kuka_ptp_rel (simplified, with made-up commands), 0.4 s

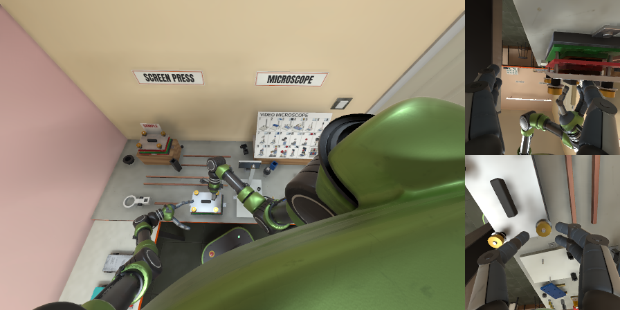R joints -12 0 87 33 -110 58, 395 -95 117, -1 0 -100, 75 -66 -1, 41, tips 0 -30 146, 12 29 147, -12 28 147. L joints 15 11 39 75 -82 123, 368 99 72, -46 -79 -40, 86 -51 2, 126, tips 0 75 145, 12 -74 147, -12 -74 147. Torso joints 830. Base. Camera 92 -33 1021, 46 -26 -85, -49 -87 0

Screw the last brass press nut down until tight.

R: PTP_REL {A1 0.01, A2 0.28, A3 -1.47, A4 -0.24, A5 0.99, A6 -0.69}
R: GRIP(27.3)
R: SET_thumb({thumb_x 0.0, thumb_y 6.2, thumb_z -0.1})
R: SET_index({index_x 0.0, index_y -5.9, index_z -0.2})
R: SET_middle({middle_x 0.0, middle_y -5.1, middle_z -0.1})
L: PTP_REL {A1 0.06, A2 -0.14, A3 0.37, A4 -0.07, A5 -0.11, A6 0.22}
L: GRIP(125.6)
